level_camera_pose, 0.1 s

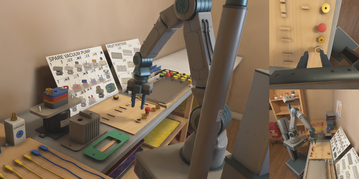R 58 480 1056, -1 100 0, 94 1 -34, 35. Base. Camera 563, 3 35 93, 100 -9 0
R514620514499600500594501466035 B500500500

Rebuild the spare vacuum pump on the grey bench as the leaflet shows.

R521625517500600500596500474035
